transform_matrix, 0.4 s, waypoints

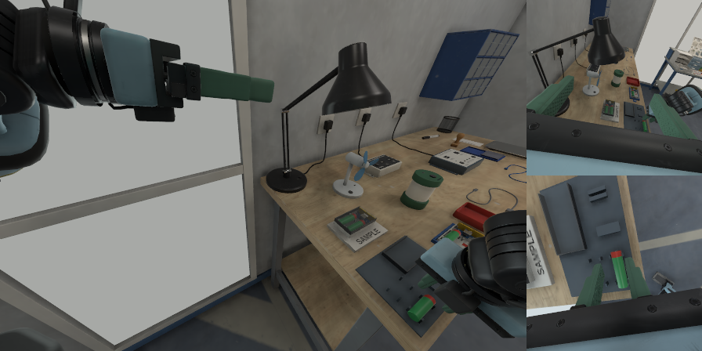R 439 -250 60, 28 -14 -95, -73 -67 -11, 31. L 442 117 395, 68 -71 -17, -72 -70 2, 110. Base. Camera 210 23 421, 81 21 -55, 26 -97 0
right matrix: 0.623 -0.729 0.282 0.439 -0.724 -0.675 -0.145 -0.250 0.296 -0.114 -0.948 0.060; gripper: 0.031
left matrix: 0.134 -0.718 0.683 0.442 -0.111 -0.696 -0.709 0.117 0.985 0.019 -0.173 0.395; gripper: 0.110
base: 0.000 0.000 0.000

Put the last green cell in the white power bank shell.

right matrix: 0.625 -0.730 0.277 0.428 -0.725 -0.674 -0.142 -0.240 0.290 -0.112 -0.950 0.051
left matrix: 0.134 -0.718 0.683 0.442 -0.112 -0.696 -0.709 0.117 0.985 0.019 -0.174 0.395
